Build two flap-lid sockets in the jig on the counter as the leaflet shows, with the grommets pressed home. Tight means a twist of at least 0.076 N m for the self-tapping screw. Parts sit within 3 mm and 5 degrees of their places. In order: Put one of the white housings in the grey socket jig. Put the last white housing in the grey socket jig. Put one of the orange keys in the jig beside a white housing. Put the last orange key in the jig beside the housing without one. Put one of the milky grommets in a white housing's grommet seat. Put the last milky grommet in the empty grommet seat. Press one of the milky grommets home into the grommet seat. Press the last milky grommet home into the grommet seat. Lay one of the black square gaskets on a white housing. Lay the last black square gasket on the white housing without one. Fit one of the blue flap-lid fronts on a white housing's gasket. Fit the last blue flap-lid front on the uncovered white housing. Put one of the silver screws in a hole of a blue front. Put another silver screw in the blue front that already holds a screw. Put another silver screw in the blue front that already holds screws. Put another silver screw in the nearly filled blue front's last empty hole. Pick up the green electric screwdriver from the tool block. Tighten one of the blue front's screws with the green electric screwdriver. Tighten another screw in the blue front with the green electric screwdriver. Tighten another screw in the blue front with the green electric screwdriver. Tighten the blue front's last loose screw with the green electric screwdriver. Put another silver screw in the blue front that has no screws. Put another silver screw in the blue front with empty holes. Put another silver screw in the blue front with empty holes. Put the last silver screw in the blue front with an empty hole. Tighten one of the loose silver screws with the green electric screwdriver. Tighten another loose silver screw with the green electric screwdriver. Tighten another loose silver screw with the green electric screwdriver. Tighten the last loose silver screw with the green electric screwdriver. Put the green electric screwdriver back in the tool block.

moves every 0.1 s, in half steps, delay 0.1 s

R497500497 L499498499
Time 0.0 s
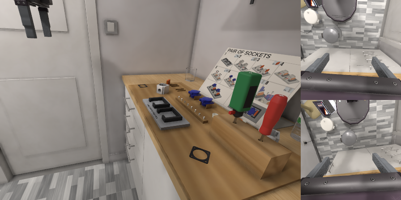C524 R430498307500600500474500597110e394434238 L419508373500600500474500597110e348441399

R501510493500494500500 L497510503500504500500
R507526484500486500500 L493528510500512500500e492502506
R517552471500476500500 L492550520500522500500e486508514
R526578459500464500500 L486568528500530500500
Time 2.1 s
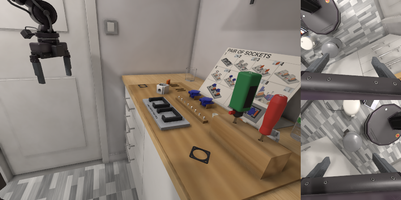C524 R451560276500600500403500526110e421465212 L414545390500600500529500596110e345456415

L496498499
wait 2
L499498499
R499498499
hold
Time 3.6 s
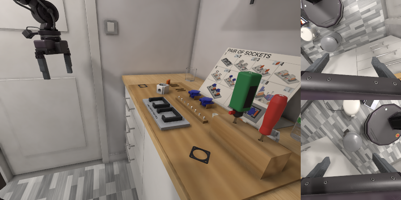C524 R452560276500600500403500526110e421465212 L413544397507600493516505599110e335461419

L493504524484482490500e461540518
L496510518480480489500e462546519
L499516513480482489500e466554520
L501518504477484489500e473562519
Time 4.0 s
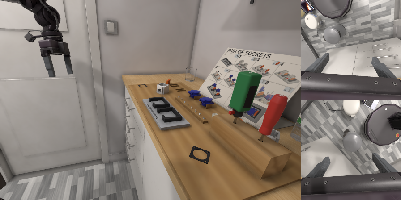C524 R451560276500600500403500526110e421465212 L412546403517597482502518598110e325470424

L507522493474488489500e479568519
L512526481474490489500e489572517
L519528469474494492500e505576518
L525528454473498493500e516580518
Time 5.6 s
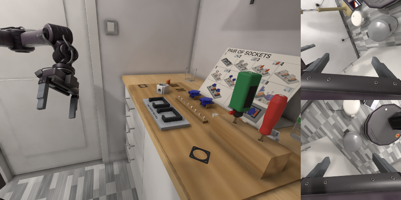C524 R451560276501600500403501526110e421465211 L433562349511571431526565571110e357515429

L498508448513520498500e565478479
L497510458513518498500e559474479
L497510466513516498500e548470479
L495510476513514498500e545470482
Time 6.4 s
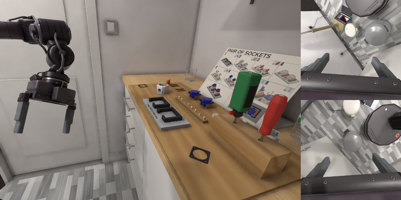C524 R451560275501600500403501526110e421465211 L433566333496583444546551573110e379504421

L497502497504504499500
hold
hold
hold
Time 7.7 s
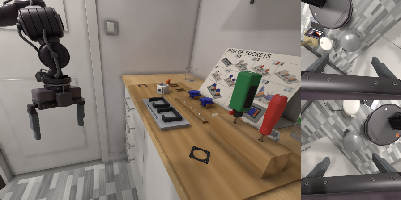C524 R451560275500600500403500526110e421465211 L438572345498599488560511579110e392486408

L502502516514504497500
hold
hold
hold
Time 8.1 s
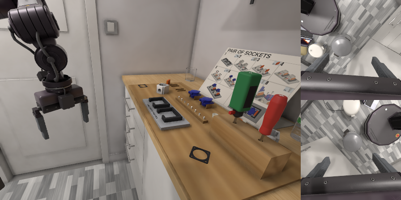C524 R451560275500600500403500526110e421465211 L440573349500600500563500577110e394480403

hold
hold
R497494500 L497494500
R497484500e503486506 L497484500e503486497
R497470500e506468506 L497470500e504470496
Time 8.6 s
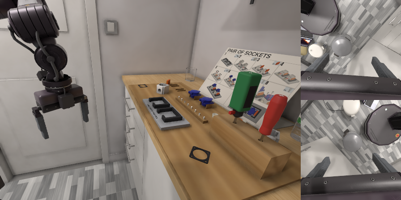C524 R451560275500600500404500526110e421465211 L440572349500600500563500577110e394480403

R497456500e504458504 L497456500e504458496
R497448500e501456504 L497448500e503454497
R497446500e501456504 L497448500e500456497
R499450501e501456504 L499452501e501458499
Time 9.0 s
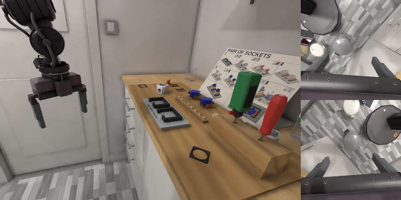C524 R451549275500600500403500526110e421457211 L440562349500600500563500577110e394471403

R499458501e504458507 L499458501e503462497
R497460500e503460506 L497458500e503462497
R497460500e503462506 L497460500e503462497
R497460500e504462504 L497462500e503464497
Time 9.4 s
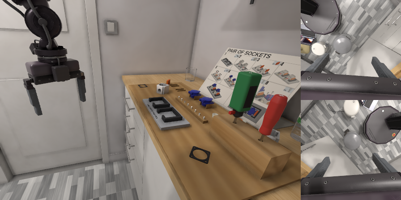C524 R451540275500600500403500526110e421447211 L440552349500600500563500577110e394462403

R497464500e506462506 L497466500e506464497
R497476500e507468507 L497476500e507470496
hold
hold
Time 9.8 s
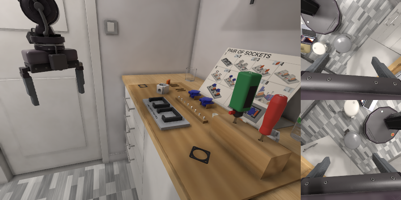C524 R451533275501600500403500526110e421439211 L440546349500600500563500577110e395454403

L499496501
hold
hold
hold
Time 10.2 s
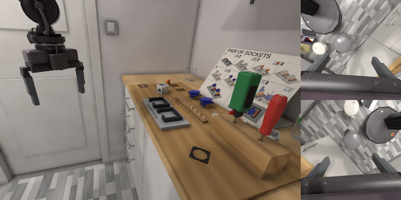C524 R451534275500600500403500526110e421439211 L440546349500600500563500577110e394453403

B504505500
B511513500
R500498506 B517522501
R502498513499500501500 B523530502
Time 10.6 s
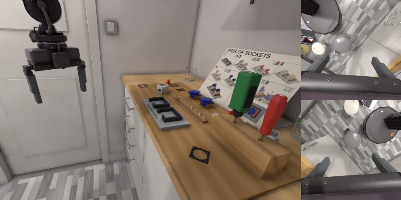C524 R453534278501600501404501526110e423439214 L441545352500600501564499577110e396453406

B529538502
L497500506 B534543501
B536547501
B538549502
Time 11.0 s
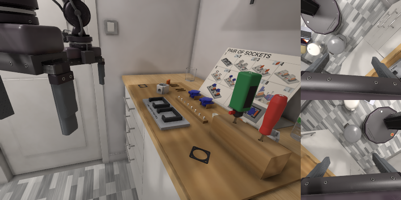C524 R462533301500600500403500526110e431438234 L450546375500600500563500578110e403454425

B539550502
B540551502
B538549502
B535546502
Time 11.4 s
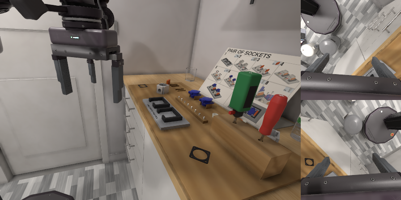C524 R473534328500600500403500525110e442439260 L461546401500600500563500578110e414453451

R496498499 B532541501
B527534501
B521527501
B515520501
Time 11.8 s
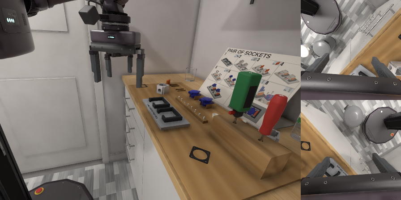C524 R482533350500600500403500525110e451439282 L469546423500600500562500578110e422453474

B509511500
B504504500
B506501500
B513502501
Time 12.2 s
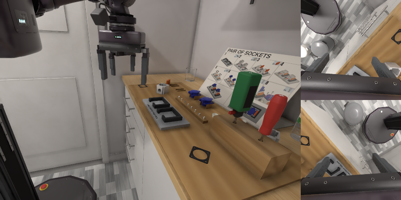C524 R484533354500600500403500525110e454439289 L471546428500600500562500578110e425453480

B522505501
B530508501
B536509501
B540510502
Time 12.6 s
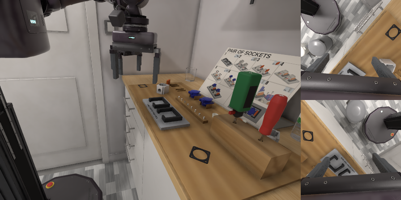C524 R494534359500600500403500524110e463439294 L481546433500600500562500578110e433454485

B543510502
B544510502
B543510502
B542510501
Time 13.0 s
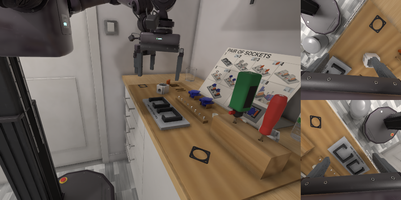C524 R511534370500600500403500524110e480439304 L498546443500600500561500579110e449453495

B539510501
B535509502
B530507502
B523505501
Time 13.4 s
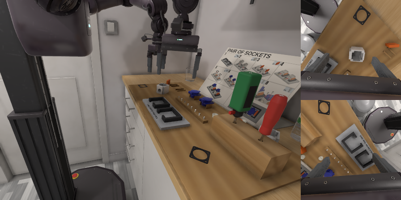C524 R527534380500600500403500523110e496439313 L513546453500600500561500579110e464453504

B515503500
B507502500
hold
hold
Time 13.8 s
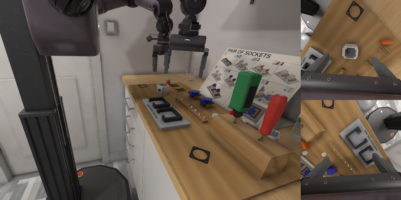C524 R532534382500600500403500523110e503439317 L518546455500600500561500579110e470453508

hold
hold
hold
hold
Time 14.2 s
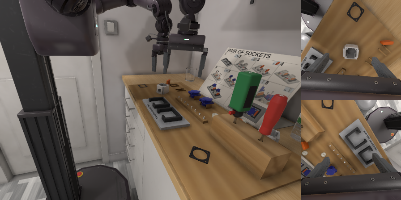C524 R531533382500600500403500523110e503439317 L517546455500600500561500579110e470453508

hold
hold
R499504499500486500476 L500510497500500500476
R504510496500470500500e511514503 L504528496
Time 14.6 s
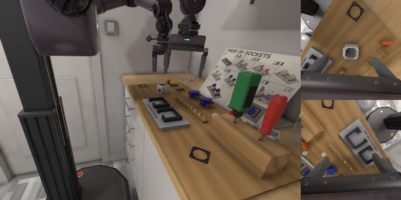C524 R531534382500600500402500522110e503439317 L518546455500600500561500579110e470453508

R511518494500452500500e514522500 L511548494500498500500
R515524493500436500500 L517560491
R515526490500428500500e513520501 L513552490500498500500
R513524490500426497500e513522498 L507532493500498497500
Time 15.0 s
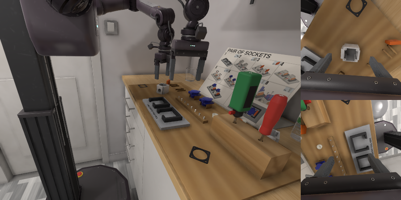C524 R534538381499600500402499480086e505442317 L521557454499600500560500580090e475459505

R511524489500426497500e511520500 L500514497
R511524491501430499500e511524500
R508518494500444500500e510518501
R507512496499462499500e507506507
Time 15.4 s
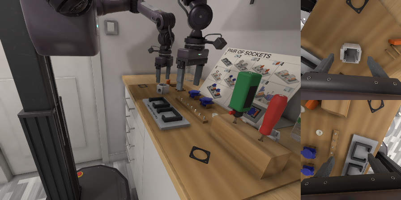C524 R538544378500600500426500433086e507447316 L521561453501600500560499580086e476461504

R501506499499482499500
R497500500500496500500
hold
R497498500
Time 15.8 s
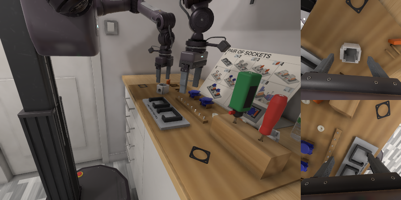C524 R539545378500600500435500424086e508448316 L521561453501600500560500580086e476461504

hold
hold
R497498503 L497500503
hold
R496498501
